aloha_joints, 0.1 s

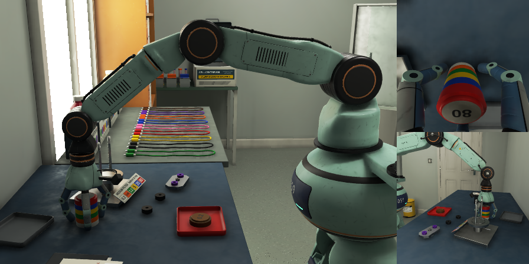R joints -1 66 59 0 50 -43, 649 15 14, 0 0 -100, 72 70 0, 66, tips 0 -41 146, 35 20 146, -36 20 146. Torso joints 319. Base. Camera 416 1029 516, -5 -96 -26, -100 5 0
[-0.023, 1.159, 1.031, -0.006, 0.877, -0.742, 0.46, 0.000, -0.041, 0.146, 0.035, 0.020, 0.146, -0.036, 0.020, 0.146, 0.319, 0.000, 0.000, 0.000]

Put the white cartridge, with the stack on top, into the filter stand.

[-0.024, 1.161, 1.028, -0.009, 0.878, -0.739, 0.40, 0.000, -0.036, 0.146, 0.031, 0.018, 0.146, -0.032, 0.018, 0.146, 0.319, 0.000, 0.000, 0.000]
